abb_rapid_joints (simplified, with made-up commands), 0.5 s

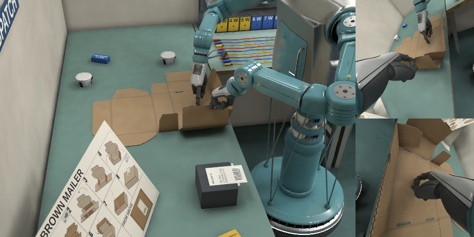R joints 58 43 -72 108 54 -64 11, 443 -134 785, -13 -16 -98, 61 77 -21, 0, tips 33 78 94, 29 110 121, 6 40 64. L joints 77 57 -76 116 78 -57 -1, 461 175 899, -3 6 -100, -53 85 7, 0, tips 33 -78 94, 29 -110 121, 5 -41 64. Torso joints 271. Base. Camera 915 1273 1753, -21 -78 -59, -96 27 -1
T_ROB_R: MoveAbsJ [58.2,42.6,-72.1,108.4,54.4,-63.9,11.2], v10, fine, tool0;
T_ROB_R: g_MoveTo 0.0;
T_ROB_R: Set_thumb [32.6,77.9,94.2];
T_ROB_R: Set_index [28.7,110.2,121.5];
T_ROB_R: Set_middle [5.6,39.9,63.8];
T_ROB_L: MoveAbsJ [76.7,57.1,-76.3,115.6,77.6,-57.4,-1.2], v10, fine, tool0;
T_ROB_L: g_MoveTo 0.0;
T_ROB_L: Set_thumb [32.6,-78.2,94.2];
T_ROB_L: Set_index [28.6,-110.3,121.5];
T_ROB_L: Set_middle [5.0,-40.7,64.0];
Set_torso [271.2];
Set_base [0.0,0.0,0.0];

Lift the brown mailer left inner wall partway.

T_ROB_R: MoveAbsJ [58.6,40.8,-73.6,105.9,54.4,-66.6,10.9], v20, fine, tool0;
T_ROB_R: Set_thumb [33.4,78.1,95.0];
T_ROB_R: Set_index [28.1,103.2,123.2];
T_ROB_R: Set_middle [5.5,39.9,63.7];
T_ROB_L: MoveAbsJ [76.0,64.2,-73.6,112.0,86.9,-57.4,-14.1], v150, fine, tool0;
T_ROB_L: Set_index [29.6,-109.7,121.6];
